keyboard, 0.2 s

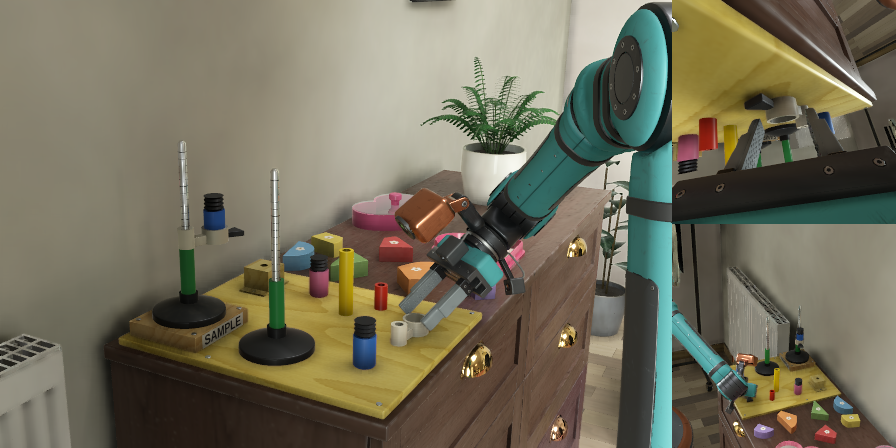R 125 464 1102, -69 64 -32, 43 0 -91, 52. Camera 493, 0 29 96, 100 -1 0

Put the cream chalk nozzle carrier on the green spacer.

> a2 f5
